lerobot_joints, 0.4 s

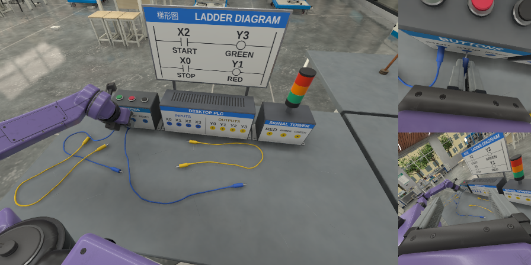R joints 145 118 75 132 130 73 -37, 341 -272 1169, 42 91 -7, 84 -42 -34, 94. L joints 76 96 103 122 51 78 19, 480 437 866, 46 9 -88, 19 -98 0, 11. Torso joints 638. Base. Head 20 48. Camera 124 26 1352, 63 22 -75, 33 -94 0
{"right_j1.pos": 144.8, "right_j2.pos": 118.3, "right_j3.pos": 75.4, "right_j4.pos": 132.1, "right_j5.pos": 130.0, "right_j6.pos": 72.7, "right_j7.pos": -37.5, "right_grip.pos": 100, "left_j1.pos": 76.1, "left_j2.pos": 95.9, "left_j3.pos": 102.7, "left_j4.pos": 121.5, "left_j5.pos": 50.8, "left_j6.pos": 78.3, "left_j7.pos": 18.6, "left_grip.pos": 12, "t1.pos": 638.1, "forward.pos": 0.0, "left.pos": 0.0, "turn_left.pos": 0.0, "pan.pos": 19.5, "tilt.pos": 48.4}

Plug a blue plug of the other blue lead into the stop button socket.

{"right_j1.pos": 144.7, "right_j2.pos": 118.1, "right_j3.pos": 75.2, "right_j4.pos": 132.0, "right_j5.pos": 130.0, "right_j6.pos": 72.6, "right_j7.pos": -37.6, "right_grip.pos": 100, "left_j1.pos": 76.6, "left_j2.pos": 91.8, "left_j3.pos": 102.7, "left_j4.pos": 116.6, "left_j5.pos": 50.5, "left_j6.pos": 78.9, "left_j7.pos": 16.9, "left_grip.pos": 0, "t1.pos": 638.1, "forward.pos": 0.0, "left.pos": 0.0, "turn_left.pos": 0.0, "pan.pos": 19.5, "tilt.pos": 48.4}
